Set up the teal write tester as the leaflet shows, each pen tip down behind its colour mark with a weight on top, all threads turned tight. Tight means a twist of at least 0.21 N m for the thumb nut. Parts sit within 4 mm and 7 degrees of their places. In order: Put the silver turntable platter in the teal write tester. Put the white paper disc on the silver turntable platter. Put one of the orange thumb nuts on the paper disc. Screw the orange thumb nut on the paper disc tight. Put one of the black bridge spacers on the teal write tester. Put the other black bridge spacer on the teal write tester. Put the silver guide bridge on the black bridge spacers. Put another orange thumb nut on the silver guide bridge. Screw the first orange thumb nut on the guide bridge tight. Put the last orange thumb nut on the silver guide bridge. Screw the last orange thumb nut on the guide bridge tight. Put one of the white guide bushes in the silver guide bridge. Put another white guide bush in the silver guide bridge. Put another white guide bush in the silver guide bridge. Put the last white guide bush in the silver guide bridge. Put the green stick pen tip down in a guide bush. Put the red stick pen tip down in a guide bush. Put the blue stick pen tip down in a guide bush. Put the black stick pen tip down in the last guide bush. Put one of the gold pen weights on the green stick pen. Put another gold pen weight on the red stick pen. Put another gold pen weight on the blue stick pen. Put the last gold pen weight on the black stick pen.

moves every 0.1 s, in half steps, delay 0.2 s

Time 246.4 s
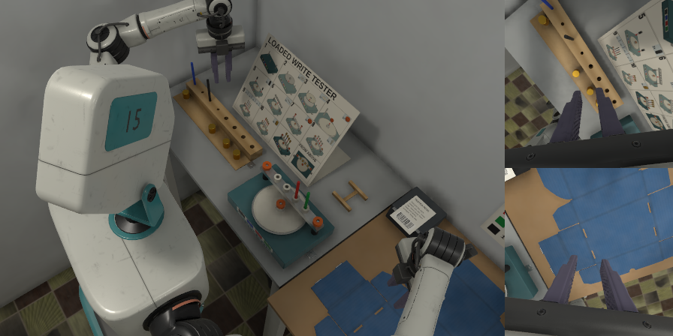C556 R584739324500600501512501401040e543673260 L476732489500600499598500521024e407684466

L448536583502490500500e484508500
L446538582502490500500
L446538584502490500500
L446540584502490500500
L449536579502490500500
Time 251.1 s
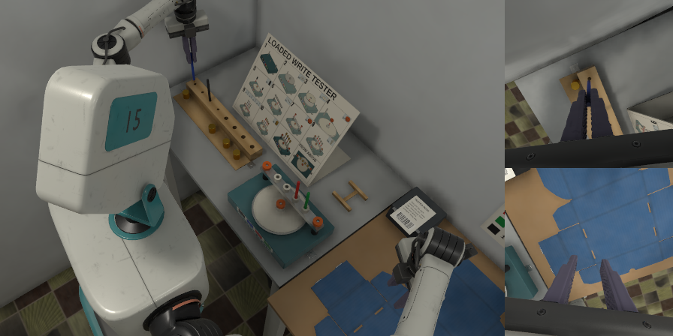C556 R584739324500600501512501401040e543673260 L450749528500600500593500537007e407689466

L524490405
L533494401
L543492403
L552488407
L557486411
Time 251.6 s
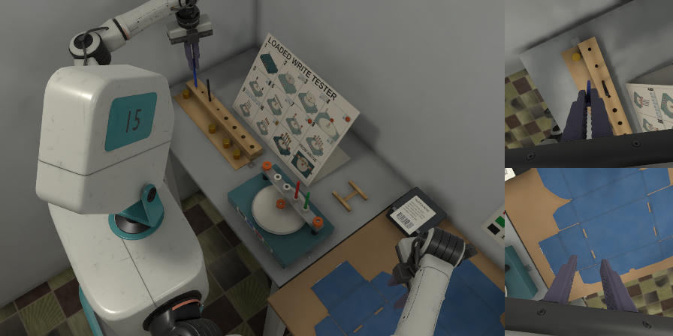C556 R584739324500600501512501401040e543673260 L457743506500600501593500537007e395689465

L561486411e522482501
L561486413e530482503
L561484413e538484503
L561486413e545484502
L562484416e551480499
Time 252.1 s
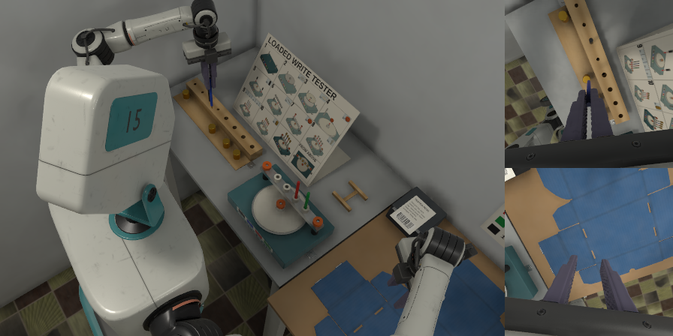C556 R584739324500600501512501401040e543673260 L472738482500600501593500537007e402685465

L560484415
L560484415
L560484415
L561484413
L560484415
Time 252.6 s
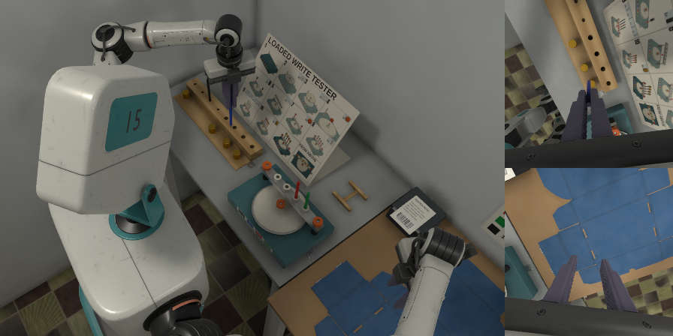C556 R584739324500600501512501401040e543673260 L489734458499600501593500537007e418680464

L562484416e571474477
L562486416e572472471
L562486418
L564488418
L568492419
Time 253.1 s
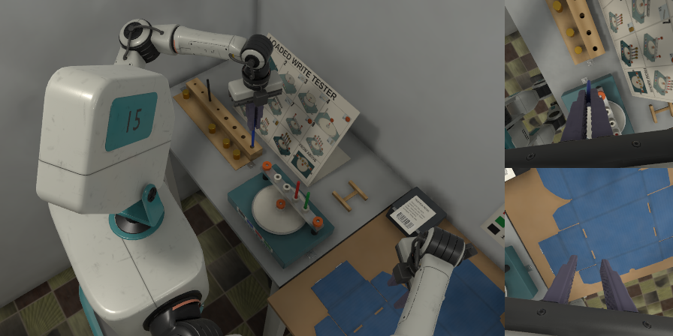C556 R584739324500600501512500401040e543673260 L506730435499600501593500537007e438673457

L568496425
L565498433
L548500450
L531500470
L515500487
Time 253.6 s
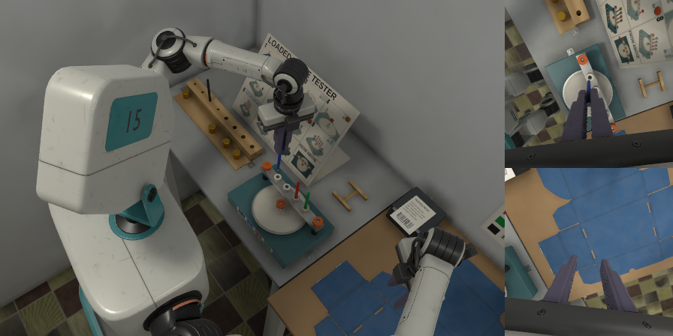C556 R584739324500600501512500401040e543673260 L524728415499600500593501537007e458671445

hold
hold
hold
L501508494
L504518491498500498500
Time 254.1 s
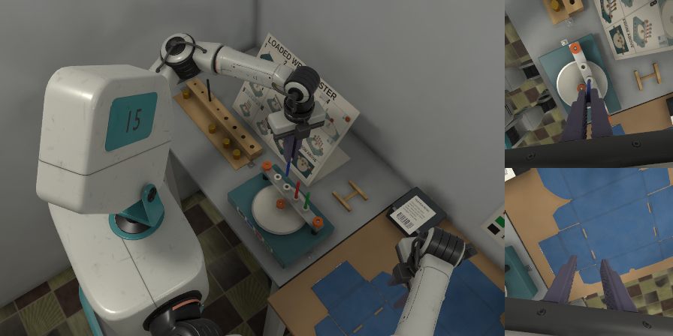C556 R584739324500600501512501401040e543673260 L526728412500600500593500537007e459671443

L504530491
L502540492e503510503
L501550494
L500556498
L500562502
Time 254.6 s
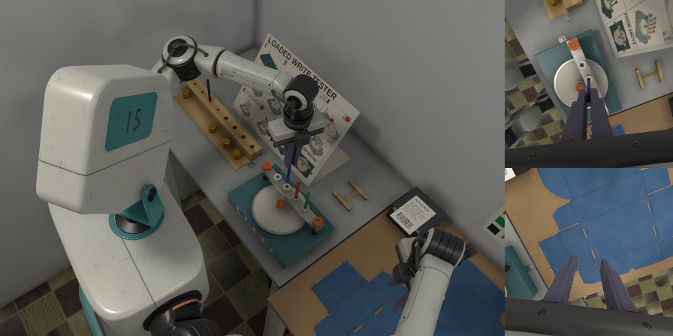C556 R584739324500600501512501401040e543672260 L527736410501600500593499537007e460674444

L500560500
L500542500
L500520500
L500506500
L500502500
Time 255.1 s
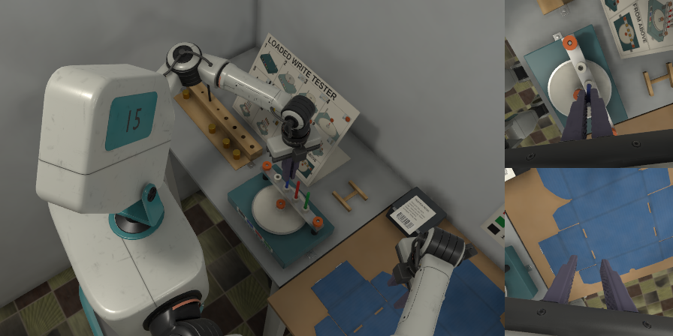C556 R584739324500600501512501401040e543673260 L527750410501600500593500537007e461680446

hold
hold
L500500500500500500517
hold
hold
hold
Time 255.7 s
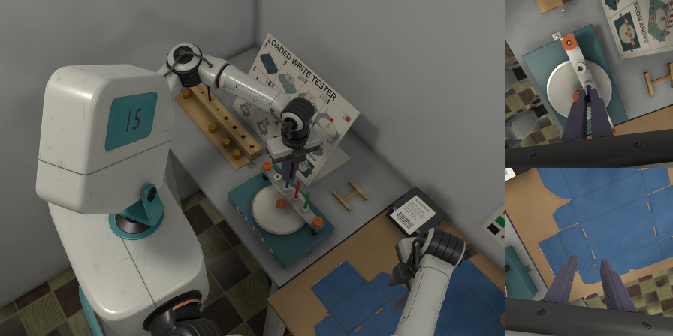C556 R584739324500600501512501401040e543673260 L527750410501600500593499537022e461681446

hold
hold
L500488500
L500472500
L500450502
